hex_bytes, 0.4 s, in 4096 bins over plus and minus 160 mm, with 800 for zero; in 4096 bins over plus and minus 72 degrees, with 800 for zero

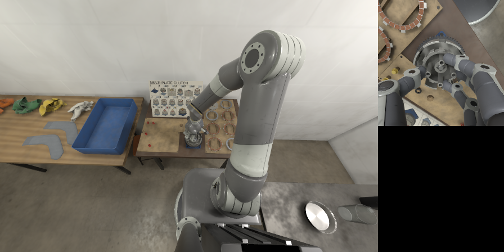R 34 772 427, -2 100 -1, -73 -2 -69, 56, tips 0 -41 176, 30 13 178, 0 39 178, -30 13 178. Camera 875, 0 84 55, 100 0 0

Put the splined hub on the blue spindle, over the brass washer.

8067F6813800800800BA5800800800800800800800800800800800800
